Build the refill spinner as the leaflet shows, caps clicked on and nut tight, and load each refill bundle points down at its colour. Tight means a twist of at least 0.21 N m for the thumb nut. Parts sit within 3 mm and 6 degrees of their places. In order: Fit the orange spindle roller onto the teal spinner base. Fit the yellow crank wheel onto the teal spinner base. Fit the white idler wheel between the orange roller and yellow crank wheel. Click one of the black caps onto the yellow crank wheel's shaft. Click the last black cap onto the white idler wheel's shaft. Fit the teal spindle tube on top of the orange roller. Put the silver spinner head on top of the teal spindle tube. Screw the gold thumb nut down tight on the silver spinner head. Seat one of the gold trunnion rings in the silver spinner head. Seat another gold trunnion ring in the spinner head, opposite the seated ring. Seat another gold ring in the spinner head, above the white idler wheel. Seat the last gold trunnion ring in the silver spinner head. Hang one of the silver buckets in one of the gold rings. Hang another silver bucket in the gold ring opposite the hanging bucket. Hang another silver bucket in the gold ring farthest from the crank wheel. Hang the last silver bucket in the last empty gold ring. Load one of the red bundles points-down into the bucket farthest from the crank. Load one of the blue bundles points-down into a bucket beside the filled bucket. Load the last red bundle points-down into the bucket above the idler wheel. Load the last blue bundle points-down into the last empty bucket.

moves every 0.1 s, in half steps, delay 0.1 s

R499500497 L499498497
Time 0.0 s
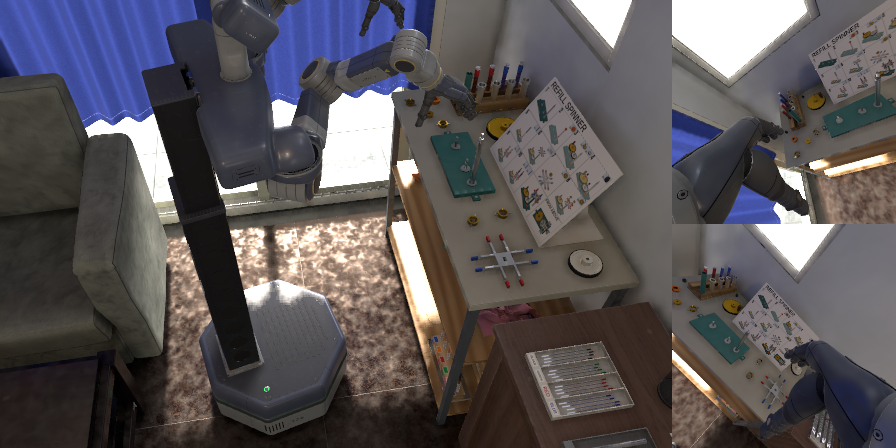C549 R557714518500600500593500537096t515488623i521606624m504606625r487607622l472604602e486707544 L527717622500600500407500463096t515512623i521394624m504394625r487393622l472396602e443707642

R499498496
R504494493501502496500
R514490488501506490500e518516497
R523484482501510484500e531532495
R531476476503512478500e543538491
R536470474503512472500e548544488
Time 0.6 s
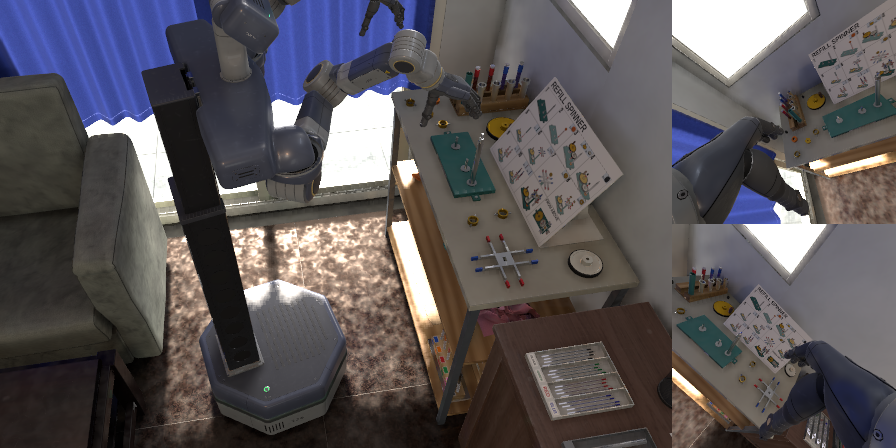C549 R560711516507600500594493533096t515488623i521606624m504606625r487607622l472604602e490710543 L527717622500600500407500463096t515512623i521394624m504394625r487393622l472396602e443707642

R539464470500512466500e557552479
R541460471497512463500e567564469
R540458475496508459500e567572461
R535460484495504458500e569578449
R529466495490498459500e566584437
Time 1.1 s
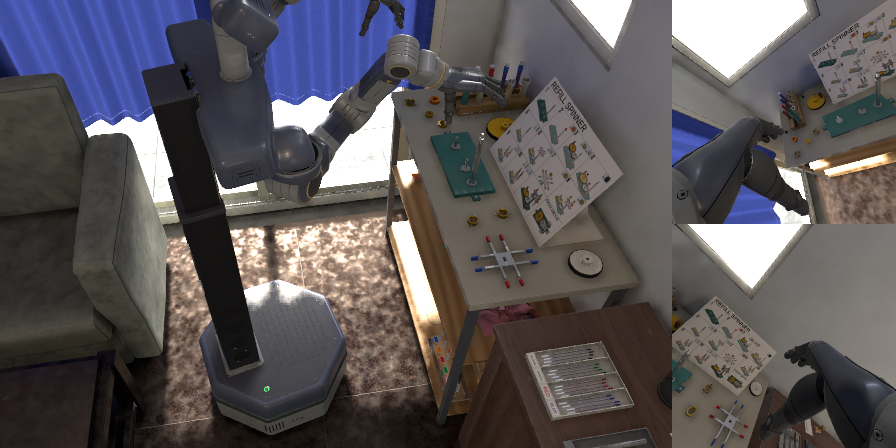C549 R573701510539592497590463523096t515488623i521606624m504606625r487607622l472604602e506726537 L527717622500600500407500463096t515512623i521394624m504394625r487393622l472396602e443707642

R523478507487492462500e562588423
R516496522484484465500e554590410
R510520535481476473500e542590402
R503548543482472484500e530588392
R498578539482470496500e518584386
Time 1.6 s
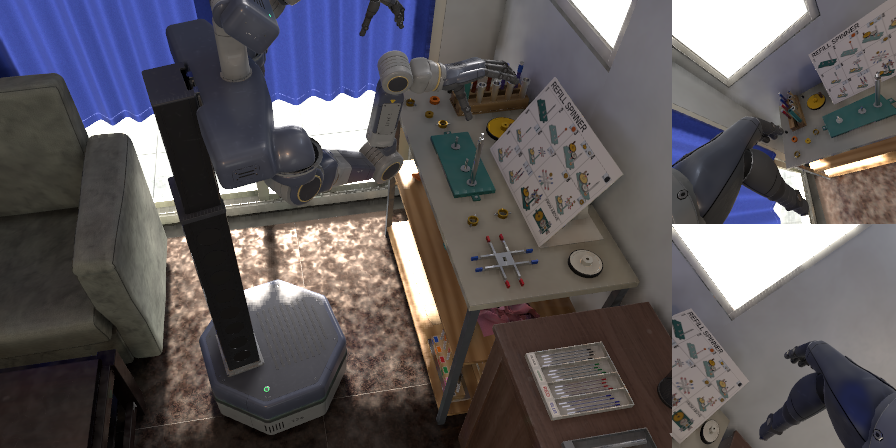C549 R580697514568573492569440539096t515488623i521606624m504606625r487607622l472604602e522749515 L527717622500600500407500463096t515512623i521394624m504394625r487393622l472396602e443707642

R498598520485474508500e503576387
R500604494489482513500e488566393
R502604467494490519500e479558401
R499600451497498522500e472550409
R493594449501500523500e465544419
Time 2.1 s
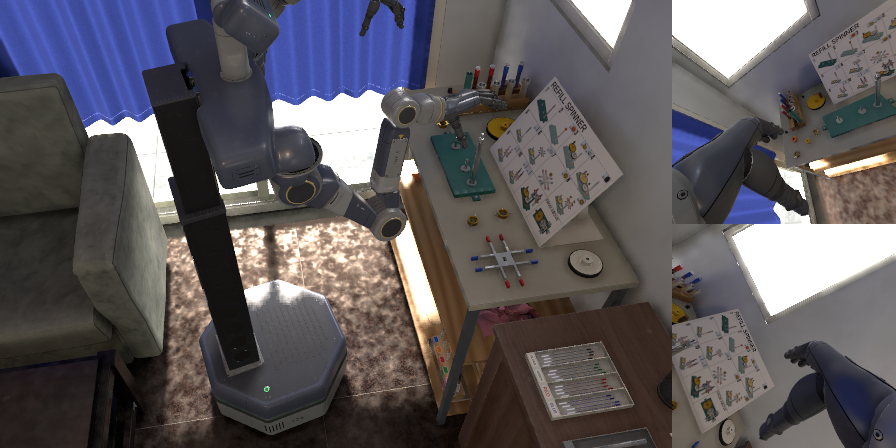C549 R580723517564576495563450560096t515488623i521606624m504606625r487607622l472604602e522769485 L527716622500600500407500463096t515512623i521394624m504394625r487393622l472396602e443707642

R488590452503500524500e457538432
R482592457506504527500e451534442
R477602459510508535500e446532453
R472612462509514543500e445530468
R467610464508518547500e449524482
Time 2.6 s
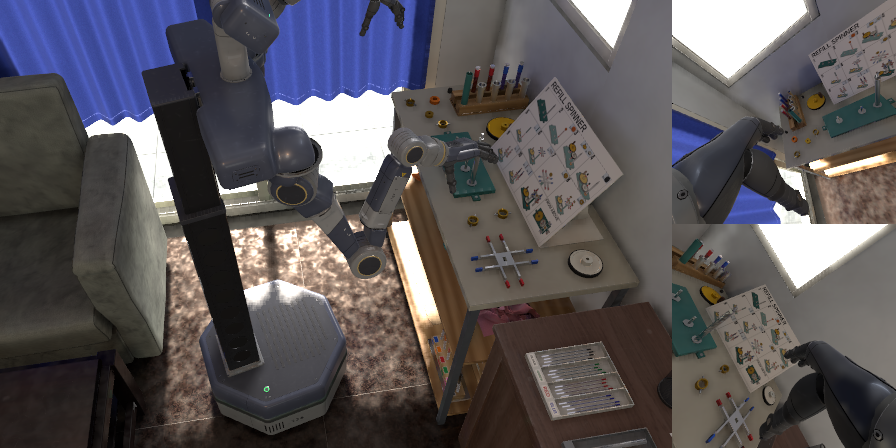C549 R576748506546589497574464557096t515488623i521606624m504606625r487607622l472604602e509781466 L527716622500600500407500463096t515512623i521394624m504394625r487393622l472396602e443707642

R466598470507520544500e454520492
R468584477507520538500e463516497
R472566483505516531500e473512500
R479542487501512521500e483506501
R487522494501506511500e492502499
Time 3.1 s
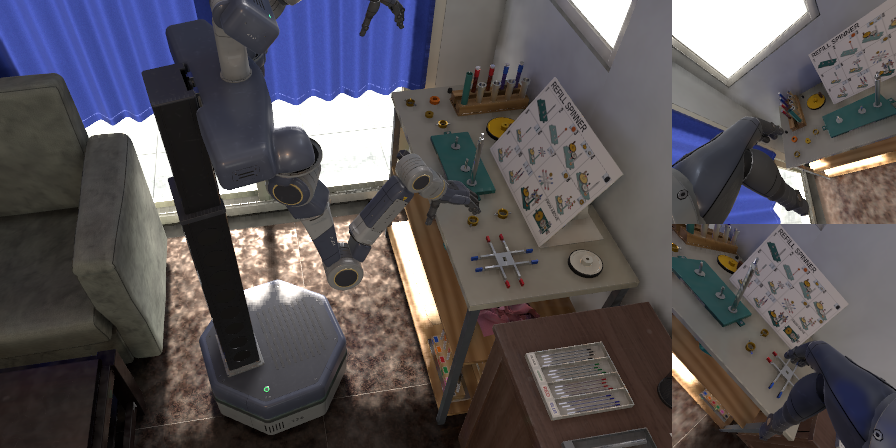C549 R566777498505600500592496540096t515488623i521606624m504606625r487607622l472604602e496786464 L527717622500600500407500463096t515512623i521394624m504394625r487393622l472396602e443707642

hold
R499500497
R499498497
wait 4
R497498497
hold
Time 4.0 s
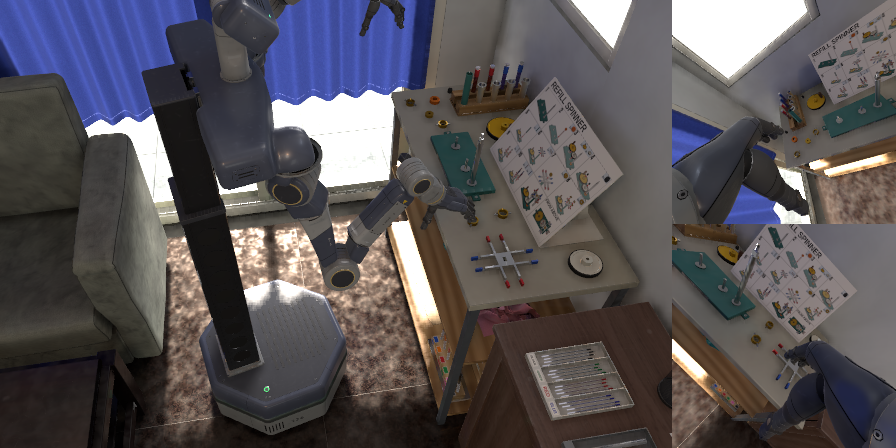C549 R564780497500600500593500537096t515488623i521606624m504606625r487607622l472604602e495787464 L527716622500600500407500463096t515512623i521394624m504394625r487393622l472396602e443707642

hold
hold
R500496500
R504488499501500496500
R510472501505500491500e519492487
R516454503508500488500e529486474
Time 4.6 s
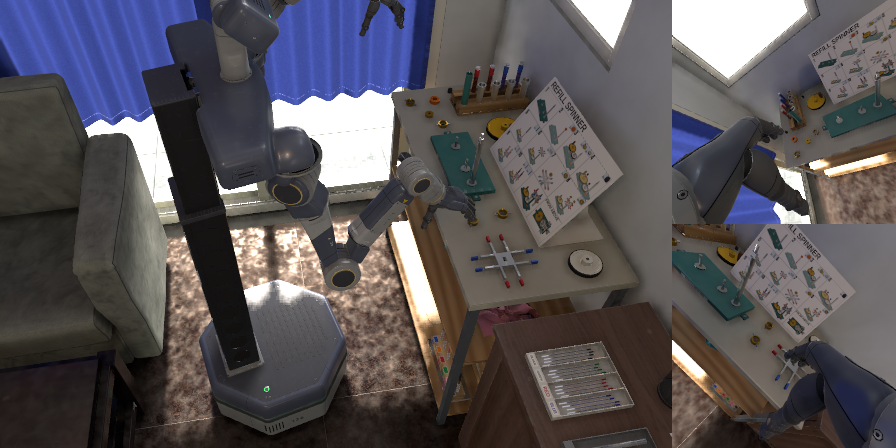C549 R564779497501600500593499537096t515488623i521606624m504606625r487607622l472604602e495786464 L527716622500600500407500463096t515512623i521394624m504394625r487393622l472396602e443707642

R520438502510500482500e539478464
R520426502511498478500e542472455
R514420502509496478500e544464441
R506422500507494479500e540454427
R495432496506492483500e534446414
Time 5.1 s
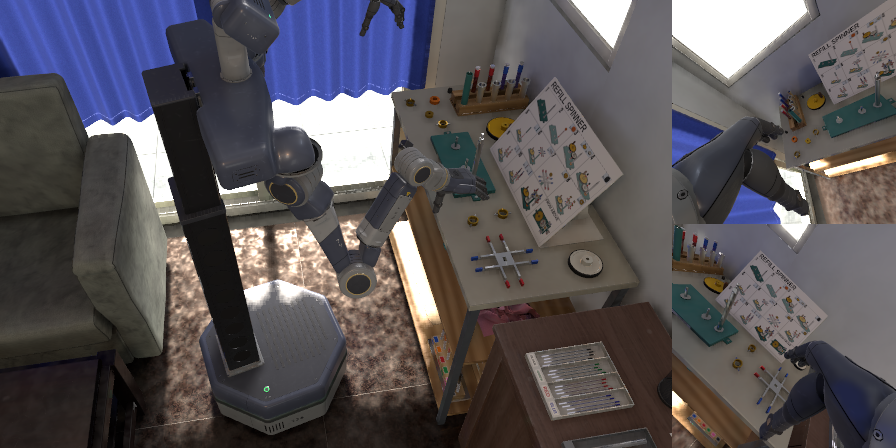C549 R570761499518598509590480538096t515488623i521606624m504606625r487607622l472604602e506780452 L527716622500600500407500463096t515512623i521394624m504394625r487393622l472396602e443707642

R483448493502492488500e522438406
R473468487497494495500e508430402
R464488480495496503500e496424402
R460508474494498511500e481422403
R455524469493500517500e469422412
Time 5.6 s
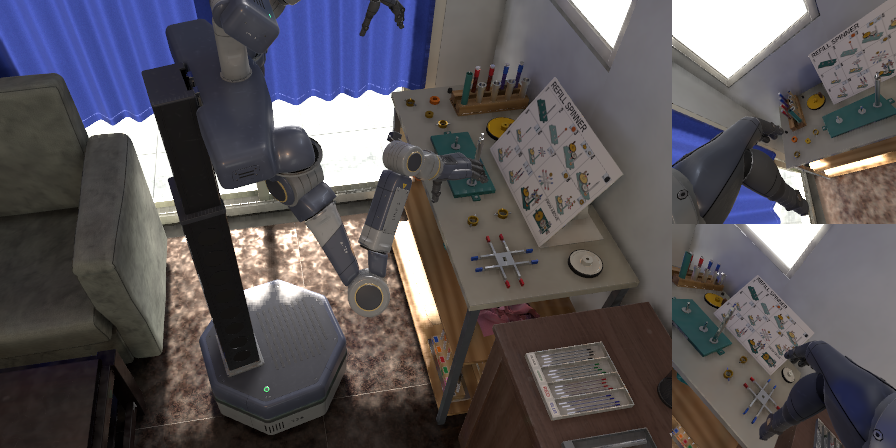C549 R566750496526596509586473543096t515488623i521606624m504606625r487607622l472604602e510761426 L527716622500600500407500463096t515512623i521394624m504394625r487393622l472396602e443707642

R453534462491504520500e461426425
R452538461493508523500e459432437
R455536463495508522500e460436454
R460530468496508520500e465450464
R470522476497508516500e476464477
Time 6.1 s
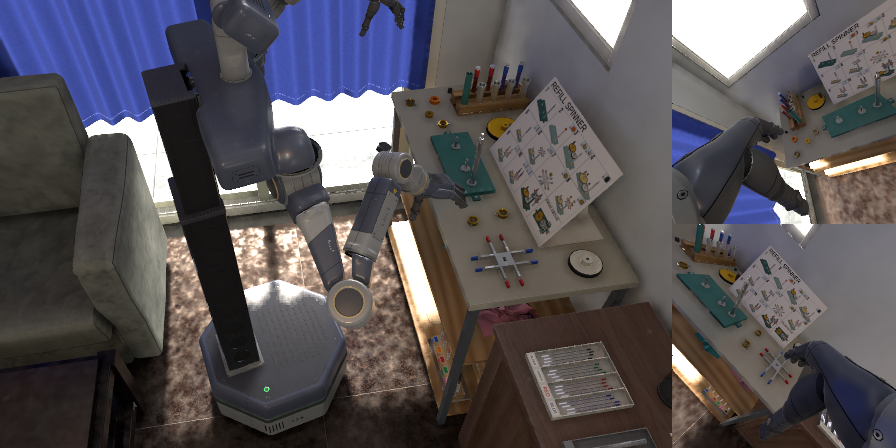C549 R553759486508600502591492540096t515488623i521606624m504606625r487607622l472604602e500742406 L527716622500600500407500463096t515512623i521394624m504394625r487393622l472396602e443707642

R482514486497504510500e487478487
R492506493499502504500e497490497
hold
R498498499
hold
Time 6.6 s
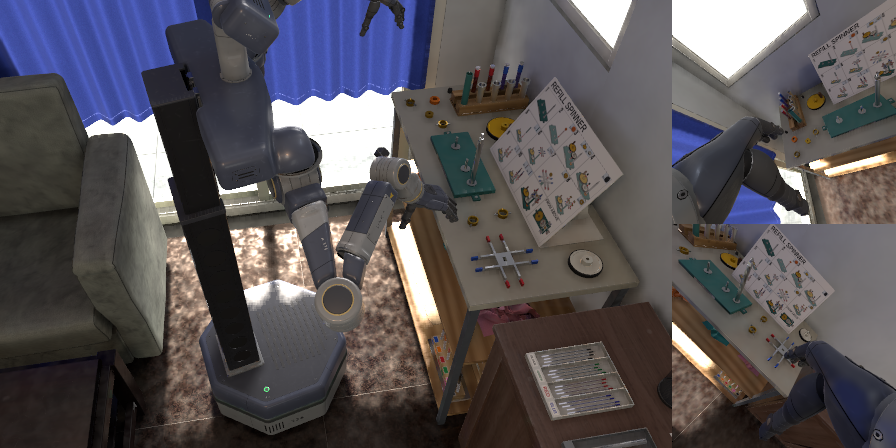C549 R548763482500600500593500536096t515488623i521606624m504606625r487607622l472604602e496736403 L527716622500600500407500463096t515512623i521394624m504394625r487393622l472396602e443707642

hold
Le515514499
Le526528498
Le528530497
hold
hold
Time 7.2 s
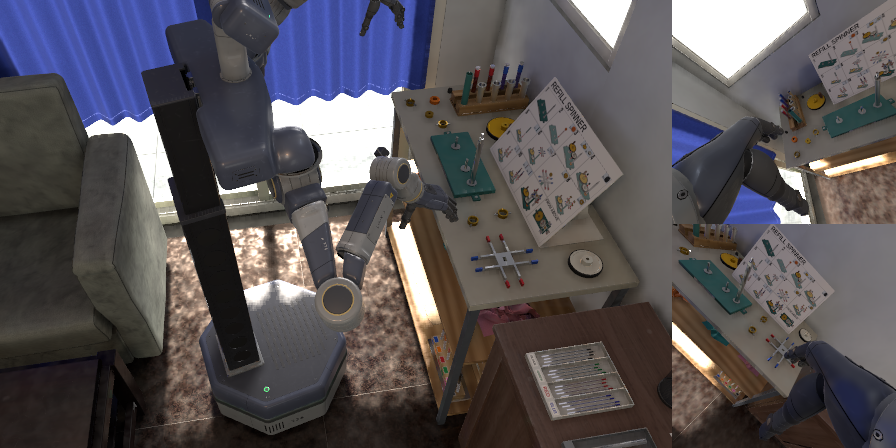C549 R548763482500600500593500537096t515488623i521606624m504606625r487607622l472604602e496736403 L527716622500600500407500463096t515512623i521394624m504394625r487393622l472396602e447712642

hold
B501501499
B507504496
B517508492
B527513488
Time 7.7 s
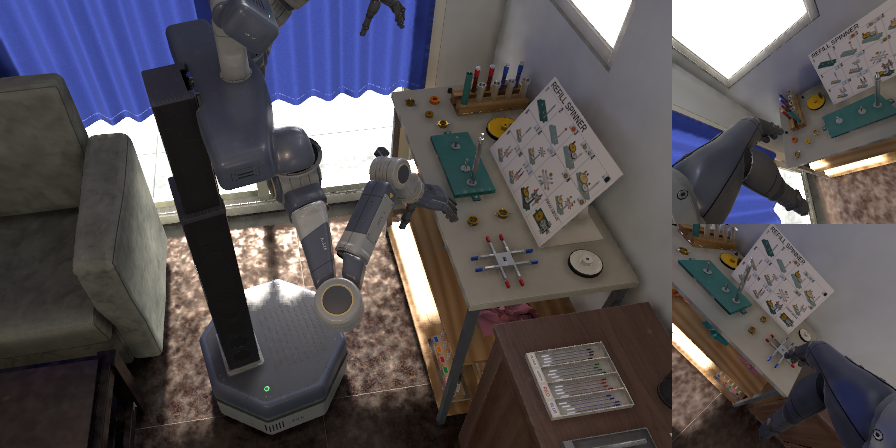C549 R548762482500600500593500536096t515488623i521606624m504606625r487607622l472604602e496736404 L528716622500600500407500464096t515512623i521394624m504394625r487393622l472396602e449712643

B535518483
B542522479
B548524477
B553526475
B555527474
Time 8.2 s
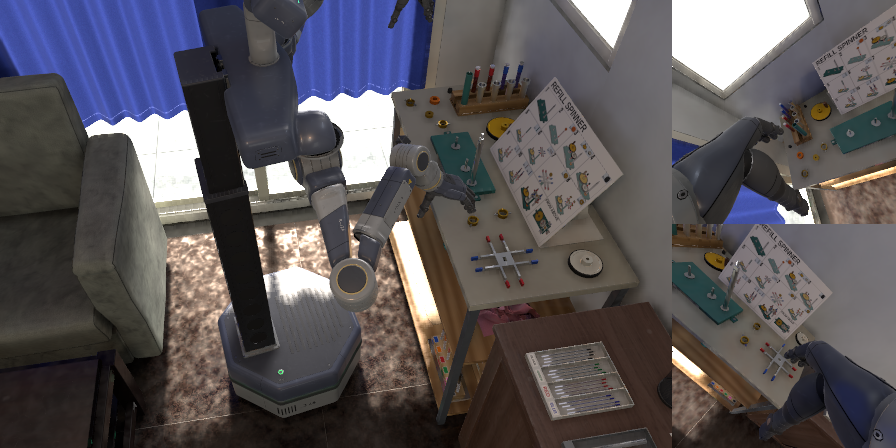C549 R562763492500600500596500530096t515488623i521606624m504606625r487607622l472604602e504736416 L551716632500600500404500470096t515512623i521394624m504394625r487393622l472396602e474712658

B555527473
B553526474
B550525476
B546523478
B539519481
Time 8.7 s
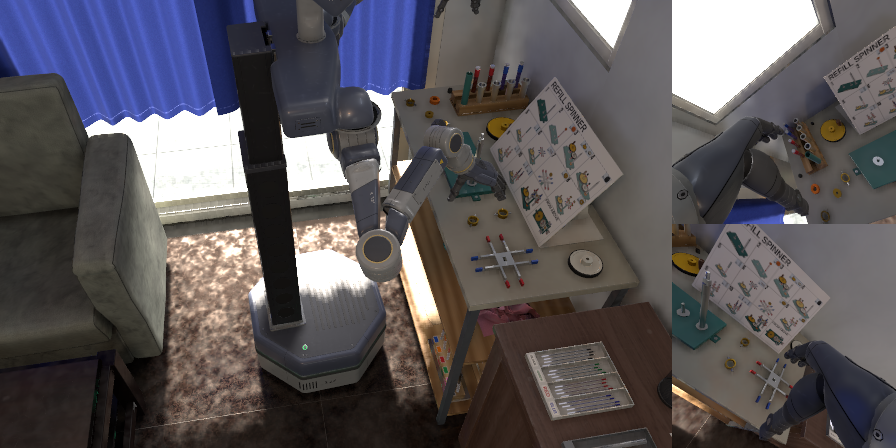C549 R582763503500600500598500520096t515488623i521606624m504606625r487607622l472604602e517736434 L586717644499600500402499480096t515512623i521394624m504394625r487393622l472396602e511712678

L495498496 B531515485
B522511489
B513507494
hold
hold
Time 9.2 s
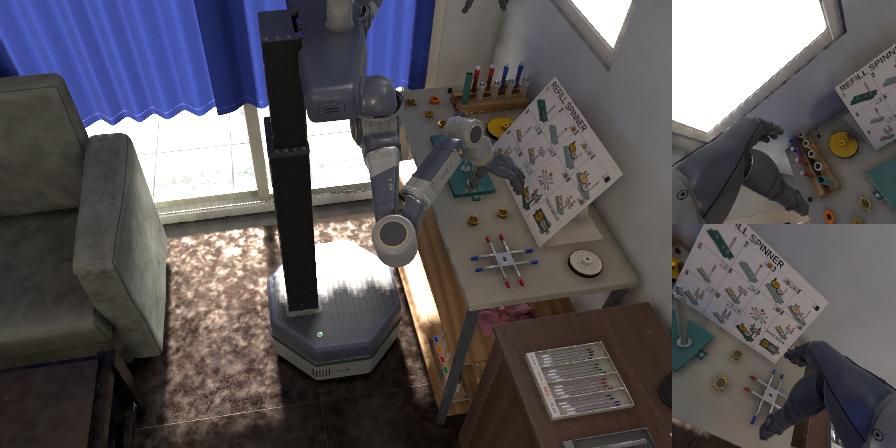C549 R593763508499600500599501515096t515488623i521606624m504606625r487607622l472604602e524736442 L604717649499600500401499485096t515512623i521394624m504394625r487393622l472396602e531712686

hold
hold
hold
hold
hold
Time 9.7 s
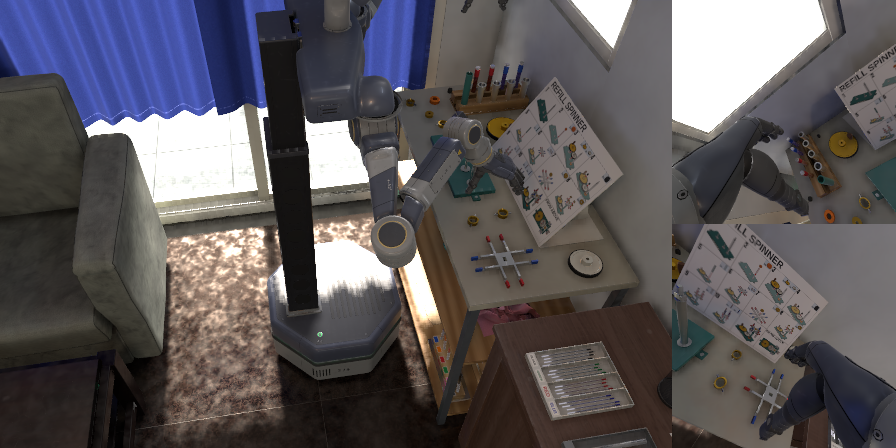C549 R593763508500600500599500515096t515488623i521606624m504606625r487607622l472604602e525736442 L604716648500600500401500485096t515512623i521394624m504394625r487393622l472396602e531712686

hold
hold
hold
hold
Li499500500m500513500r500505501
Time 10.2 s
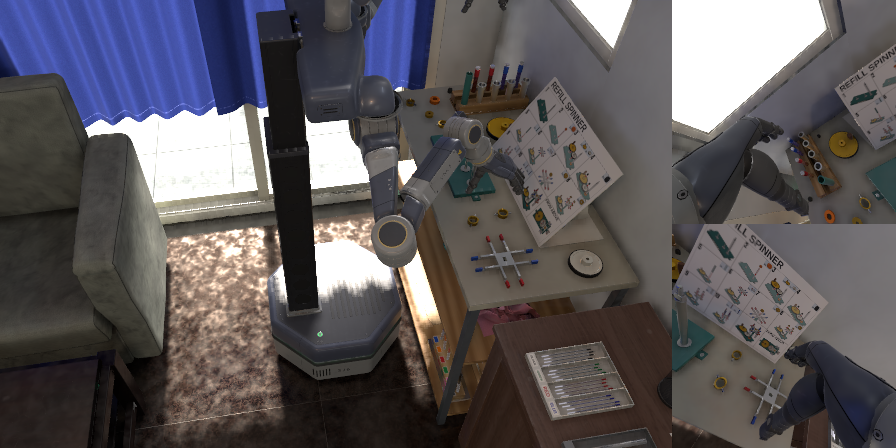C549 R593763508500600500599500515096t515488623i521606624m504606625r487607622l472604602e525736442 L604716648500600500401500485096t515512623i521394624m504394625r487393622l472396602e531712686

Li497500500m500539491r500528499l501515506
Li495500500m501556468r501560478l505546502
Li495500500m502546454r502558452l507563477
Lm502522461r504533448l506546454
Ll503518458
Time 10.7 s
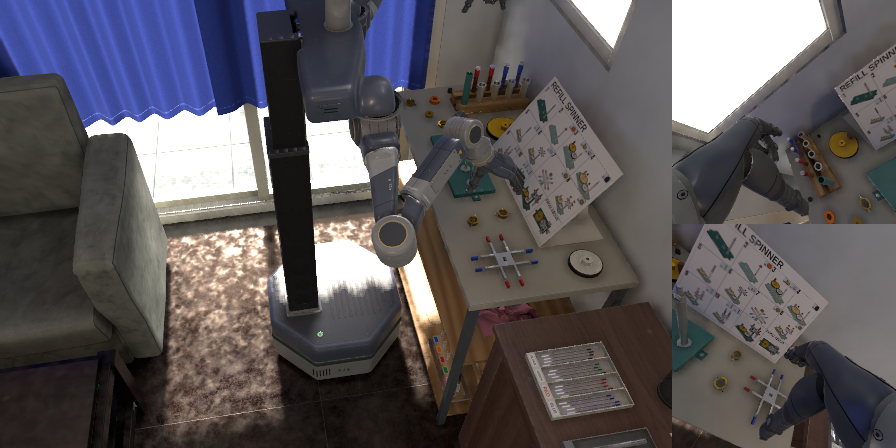C549 R593763508500600500599500515096t515488623i521606624m504606625r487607622l472604602e525736442 L604716648500600500401500485074t515512623i516395624m505451595r488453599l475444603e531712686

Lm500501493l500500480
Lm500500498l501500496
Lr500500499l501500498
Ri499500500m500490500r500497501
Ri497500500m500466493r500476499l501488505
Ri495500500m501445471r501442481l504457504
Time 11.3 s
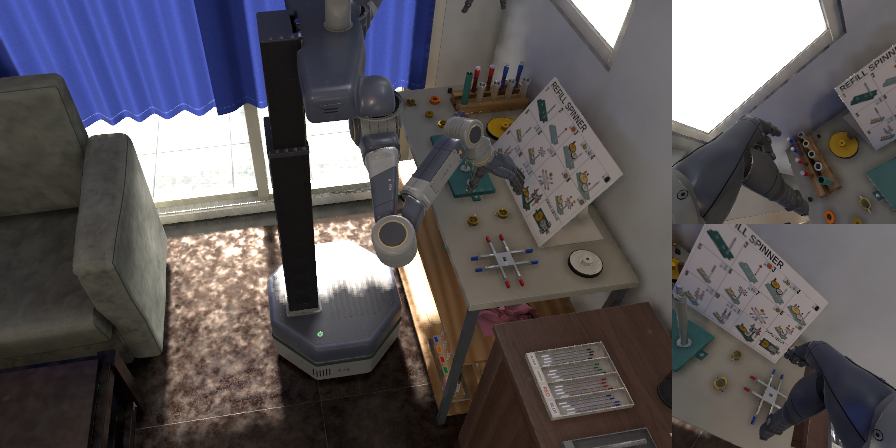C549 R593763508500600500599500515096t515488623i521606624m504604625r487606622l472604602e525736442 L604716648500600500401500485072t515512623i515395624m506456575r490460566l479462561e531712686

Ri495500500m502452457r502440455l507438480
Rm502474462r503463450l506451456
Rr501490468l503479458
Rm500498493r501499489
Rm500500495l500501492
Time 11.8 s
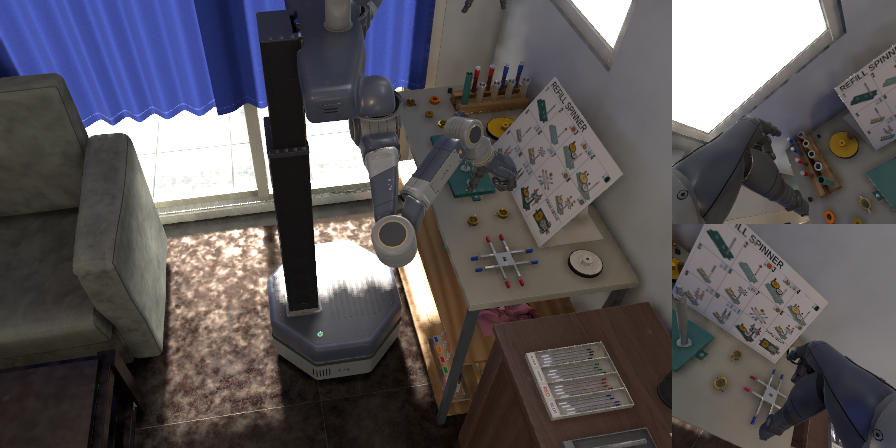C549 R593763508500600500599500515072t515488623i515605624m506544580r490540572l479538568e525736442 L604716648500600500401500485072t515512623i515395624m506456575r490460566l479461560e531712686

Rm500500496r500500498l500501497
Rr500501496l500500497
hold
Rr500500498
hold
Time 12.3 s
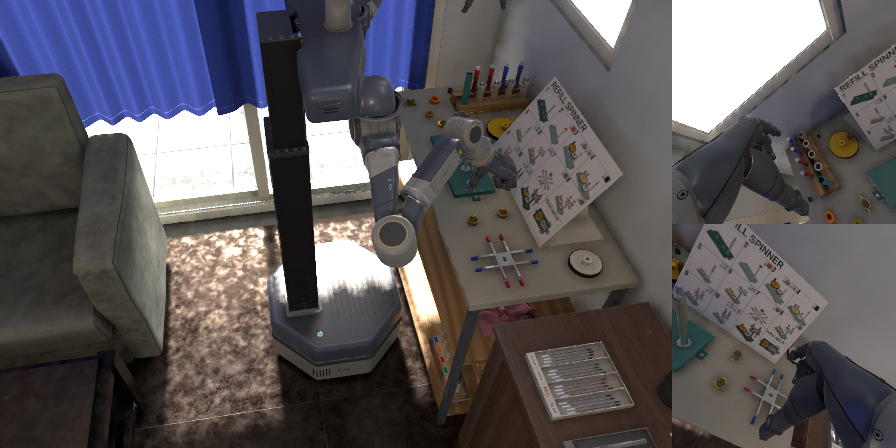C549 R593763508500600500599500515072t515488623i515605624m506544574r490540566l479539559e525736442 L604716648500600500401500485072t515512623i515395624m506456575r490460566l479461560e531712686

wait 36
L496502499t500499500i500502501
L488514498498500499500t500491502i500515502
L476530496496500499500t500488501i500517501
L462548494492500499500t500485501i500513500
L452562493490500499500t500489500i500510500
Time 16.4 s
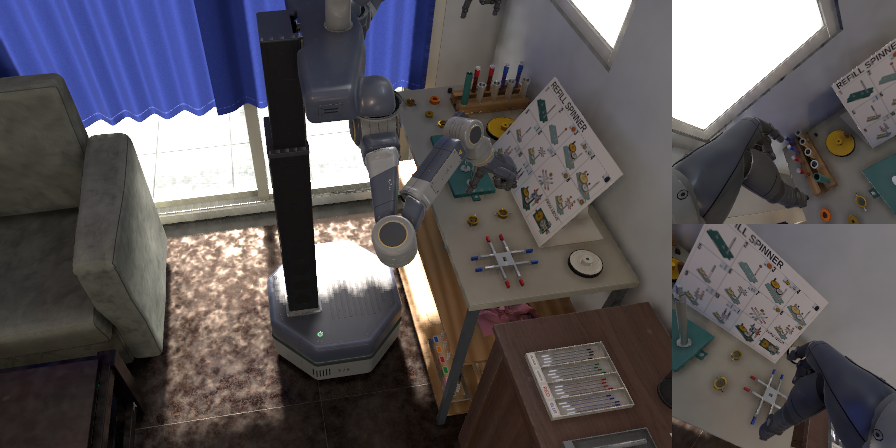C549 R593763508500600500599500515072t515488623i515605624m506544574r490540566l478539559e525736442 L601721648500600498401500485054t515502625i515410625m506456575r490460566l479461560e529716687

L446572493486500498500t500489500i500506500e442576511
L443580494484500497500t500495500i500505500
L444584497484500499500t500496500i500502500
L448586500484500499500t500497500
L453588508482500498500t500499500i500503500l500499499
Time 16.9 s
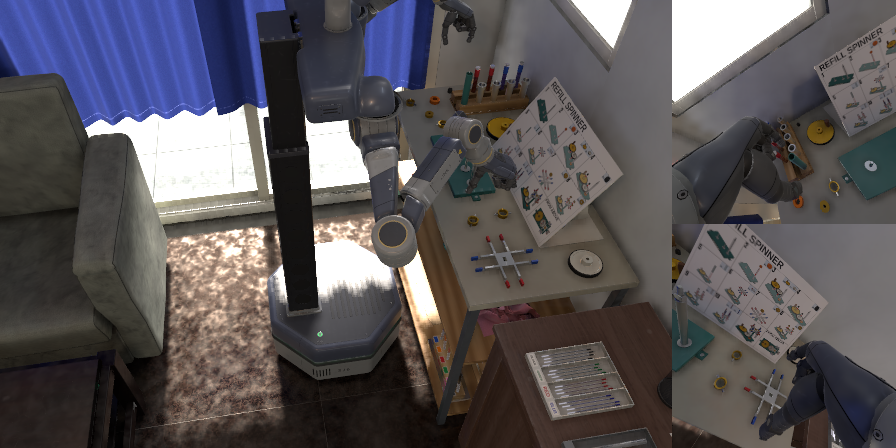C549 R593763508500600500599500515072t515488623i515605624m506544574r490540566l478539559e525737442 L586743646502599484401500485038t515490625i515418625m506456575r490460566l479461560e513739688

L460590514482500498500t500492499i501511499m500500498r500500498l500499498e410600448
L467590523482500496500t500498500i500503500m500500499r500500499l500500499e414590434
L477590532482500496500i500496500m500500501r500500501e426584424
L488590542482500498500m500500501r500500501l500500501e446568426
L497588549482500498500t500501500i500496500e464550436
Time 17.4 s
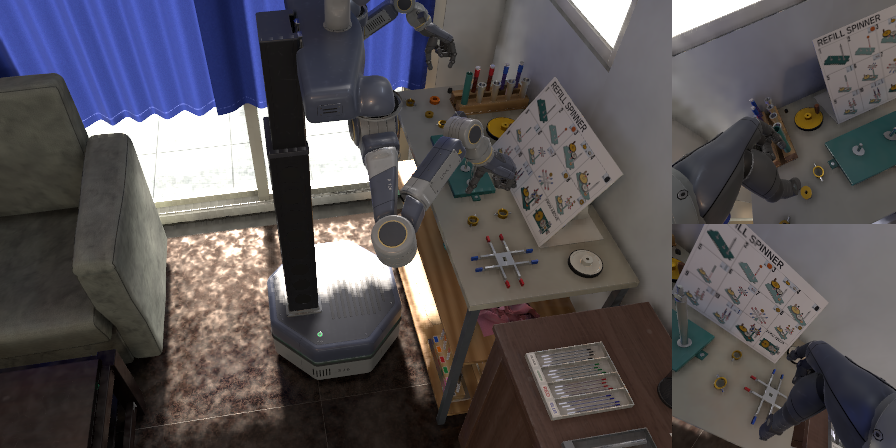C549 R593762508500600500599500515072t515488623i515605624m506544574r490540566l478539559e525736442 L578769651505594466401500485033t515487625i515421625m506456574r490460566l479461559e489766672

L503586556484500497500t500501500e480536452
L508582559484500497500e492524466
L511580558484500497500e502514480
L509582556486498498500e506510489
L507580544488498498500
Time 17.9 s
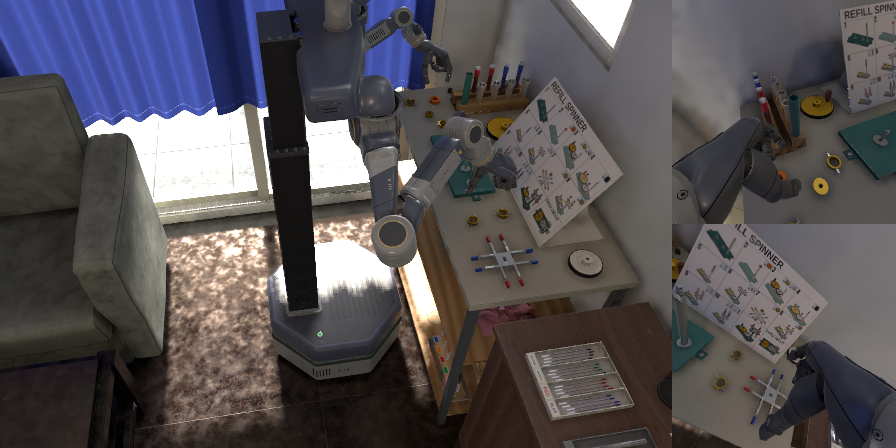C549 R593763508500600500599500515072t515488623i515605624m506544574r490540566l478539559e525736442 L580792666507587451401500485035t515488625i515419625m506456574r490460566l478461560e484776660

L503574528490500497500
L501558515494500498500
L499542504
L497520501500498500500
L498504499
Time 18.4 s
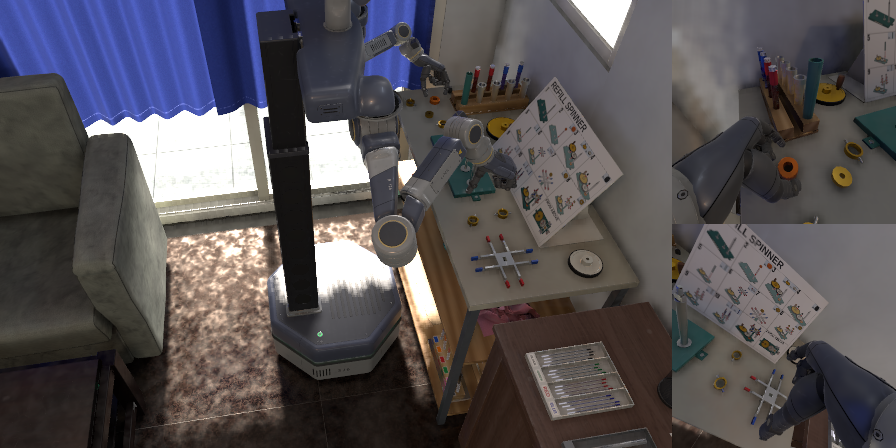C549 R593763508500600500599500515072t515488623i515605624m506544574r490540566l478539559e525736442 L581809672508583445401500485035t515488625i515419625m506456574r490460566l478461560e487778657

L498500499500500500500
hold
L498498499
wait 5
L498498499
hold
hold
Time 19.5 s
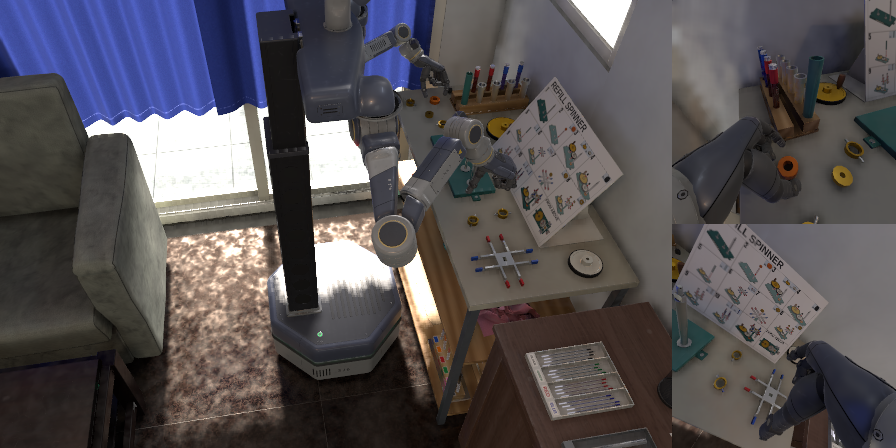C549 R593763508500600500599500515072t515488623i515605624m506544574r490540566l478539559e525736442 L581809672508583445401500485035t515488625i515419625m506456574r490460566l478461560e487779656

hold
L500512500t500495500i500505500
L503524499
L501526498t500495500i500505500
L500518500t500496500i500505500
L497508501t500496500i500505500
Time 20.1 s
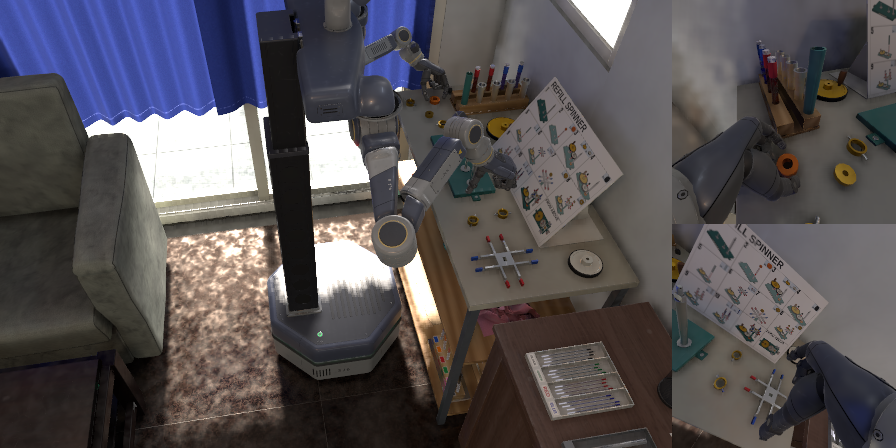C549 R593763508500600500599500515072t515488623i515605624m506544574r490540566l478539559e525736442 L582813671508583445401500485028t515483625i515423625m506456574r490460566l478461560e488779655

Lt500496500i500505500
L498500499t500496500i500505500
Lt500495500i500505500
Lt500495500i500505500
Lt500495499i500504499
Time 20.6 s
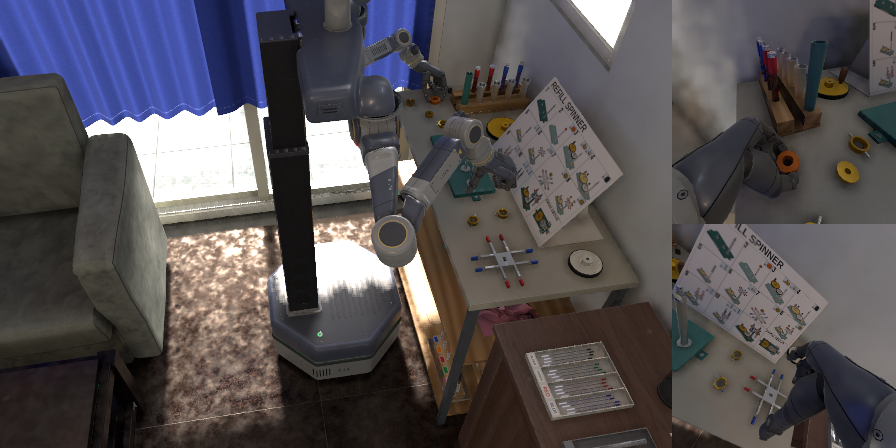C549 R593763508500600500599500515072t515488623i515605624m506544574r490540566l478539559e525736442 L582814672509583445401500485021t515479625i515429625m506456574r490460566l478461560e488780655

Lt500488497i501512497m500500497r500500498l501500498
Lt501481494i502519494r500500497
Lt501480494m500500497r500500497l501500497
Lt502480495i503520494m500500497r500500497
Lm500500497r500500497l501500497
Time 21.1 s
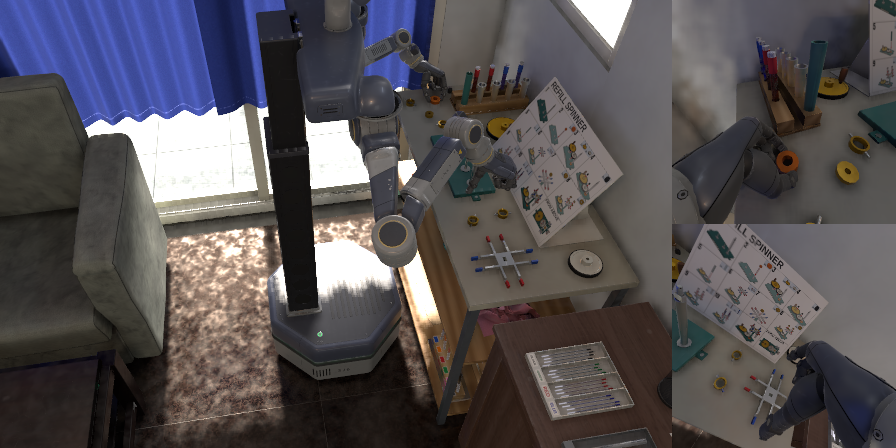C549 R593763508500600500599500515072t515488623i515605624m506544574r490540566l478539559e525736442 L582814672508583445401500485018t515476624i515431625m506456571r490460563l479461557e488780655

Lm500500497r500500497
Lm500500497r500500497l500500498
Lm500500497r500499497l500500498
hold
Lm500500497r500499498l500499498
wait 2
Lm500499499r499499499l500499499
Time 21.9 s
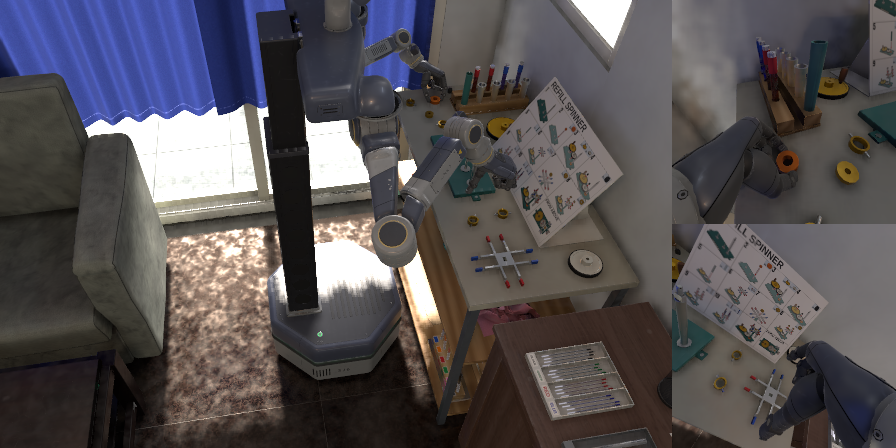C549 R593763508500600500599500515072t515488623i515605624m506544574r490540566l478539559e525736442 L582814672508583445401500485018t515476624i515431625m506456564r490459557l479460552e488780655

hold
L498496499
L496480499r500498499l500499499e494494506
L496464494e491492508
L496462465e491504489
L501468431e497524457
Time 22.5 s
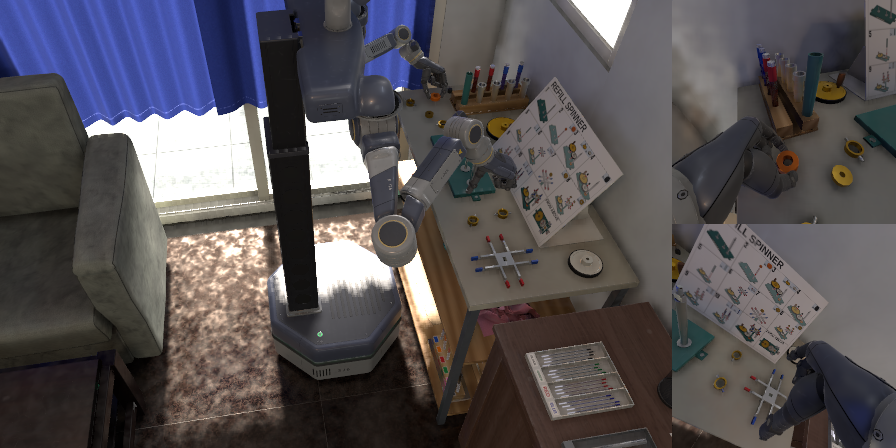C549 R593763508500600500599500515072t515488623i515605624m506544574r490540566l478539559e525736442 L581809670509583445401500485018t515476624i515431625m506455563r490457556l478458551e487779656

L509474408501502498500e517540428
L515478400e533542412
L520476399500502500500e534532421
L521472402499504502500e525518447
L522466406497508501500e516506482
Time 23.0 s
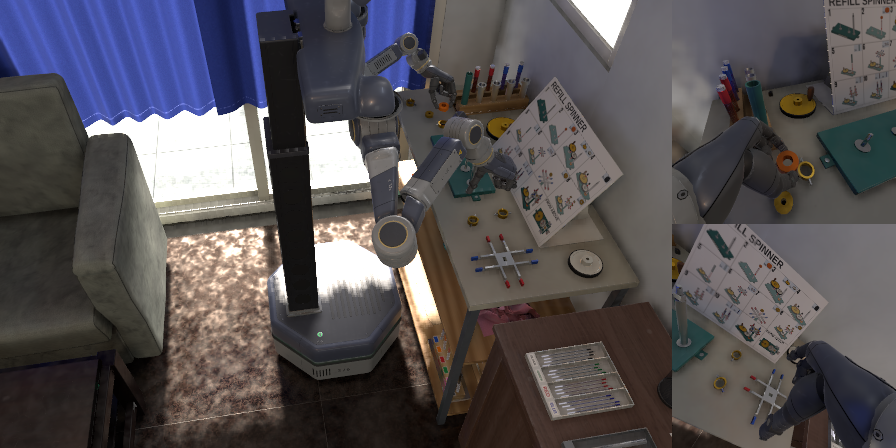C549 R593763508500600500599500515072t515488623i515605624m506544574r490540566l478539559e525736442 L585802644508583445401501486018t515476624i515431625m506455563r490457556l478458551e491788637

L524458407498510499500e513498511
L522452411500514500500
L519446414500516500500
L516440417498516499500
L512436418498518499500
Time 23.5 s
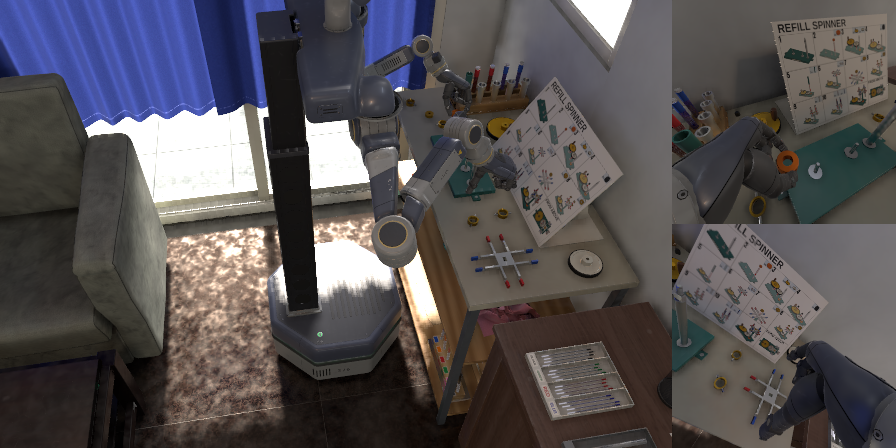C549 R593763508500600500599500515072t515488623i515605624m506544574r490540566l478539559e525736442 L592789619501583444400500498018t515476624i515431625m506455563r490457556l478458551e497787641

L510436417499518497500
L508436416499518497500e569466554
L505436418498518499500e579458549
L505436418498518499500
L507438414498518499500
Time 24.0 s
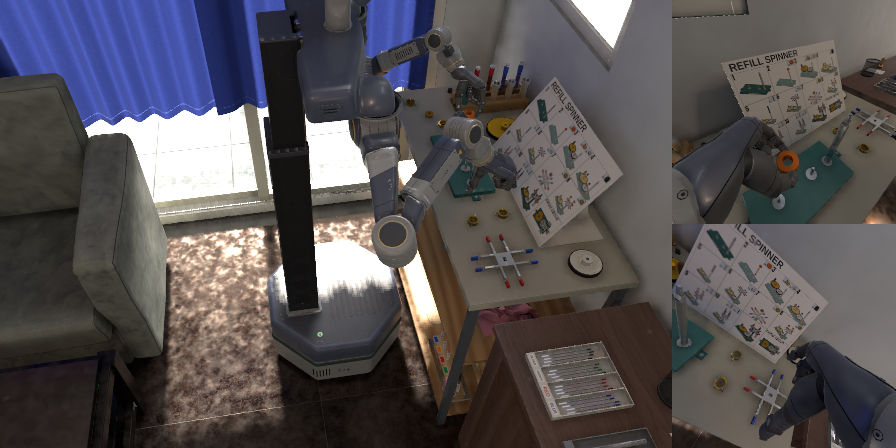C549 R593763508500600500599500515072t515488623i515605624m506544574r490540566l478539559e525736442 L594771596491583445401500516018t515476624i515431625m506455563r490457556l478458551e515778657

L507442412498518499500
L509446413500518500500
L509448413500518500500e592446483
L507464420498514499500e572458477
L506484435499510497500e548476474
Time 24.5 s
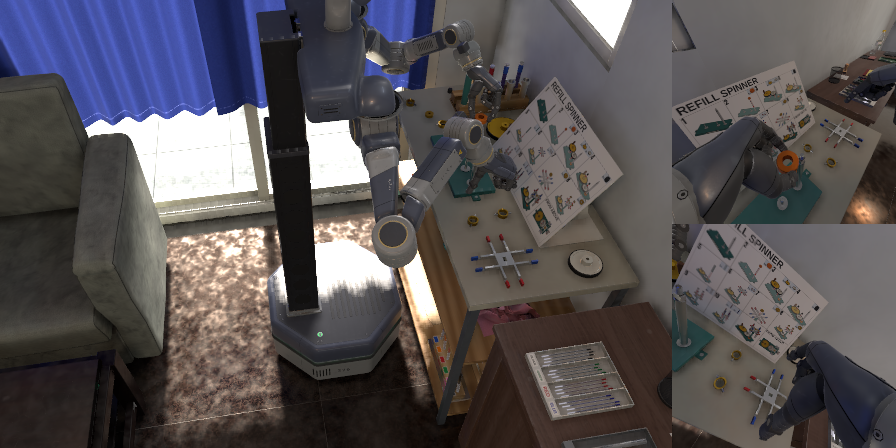C549 R593763508500600500599500515072t515488623i515605624m506544574r490540566l478539559e525736442 L597756571481583448406499533018t515476624i515431625m506455563r490457556l478458551e542764657

L502508461499506497500
L499526489
L497522503
L497510503
hold
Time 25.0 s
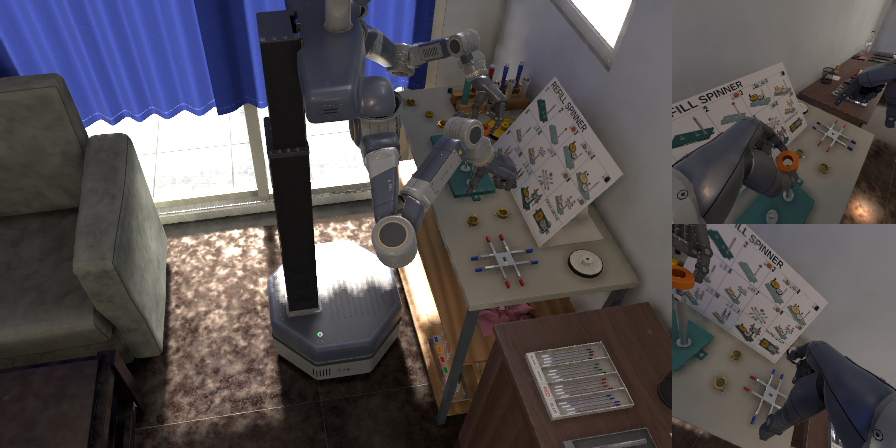C549 R593763508500600500599500515072t515488623i515605624m506544574r490540566l478539559e525736442 L597760564480583448407500536018t515476624i515431625m506455563r490457556l478458551e546763653

hold
hold
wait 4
L497498503
hold
hold
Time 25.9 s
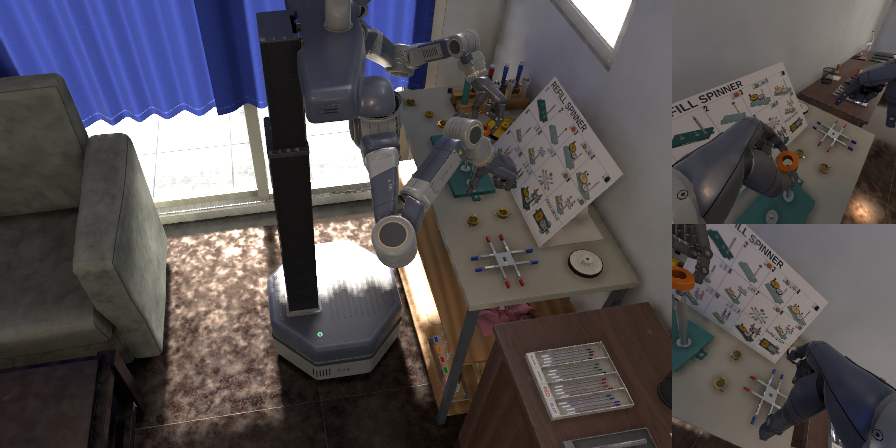C549 R593763508500600500599500515072t515488623i515605624m506544574r490540566l478539559e525736442 L598760564480583448407501536018t515476624i515431625m506455563r490457556l478458551e546764653

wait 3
L497500501
L497504501
L496508501
L496508501
L497508501
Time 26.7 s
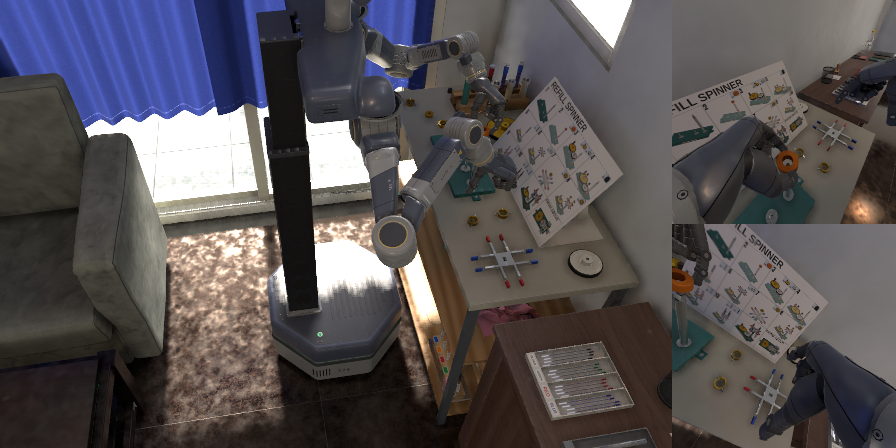C549 R593763508500600500599500515072t515488623i515605624m506544574r490540566l478539559e525736442 L597761564480583448407501536018t515476624i515431625m506455563r490457556l478458551e545764653

L497510501
L497512501
L497510501
L497510501
L497510501
